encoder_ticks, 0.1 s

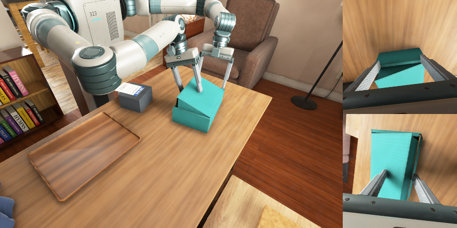R joints 85 22 -83 113 67 -95 -5, 604 -32 104, 36 2 -93, -93 -5 -36, 76. L joints 90 33 -91 93 97 -75 -27, 649 98 87, 1 -27 -96, 100 6 0, 119. Torso joints 565. Base. Camera 839 -641 522, -36 67 -66, 87 49 2
3019,2300,1102,3332,2808,967,1995,76,3076,2421,1014,3109,3155,1193,1738,119,565,0,0,2048

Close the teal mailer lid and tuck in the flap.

3011,2296,1110,3310,2866,958,1978,76,3068,2418,1005,3112,3141,1198,1739,119,564,0,0,2048
